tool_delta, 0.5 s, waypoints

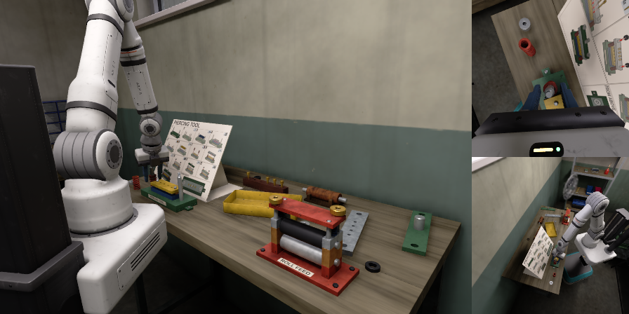R -330 333 1048, -17 94 30, 87 0 48, 39. Base. Camera 402, -1 25 97, 100 5 0

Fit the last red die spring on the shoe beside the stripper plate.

R539494424504495489500 B500500500
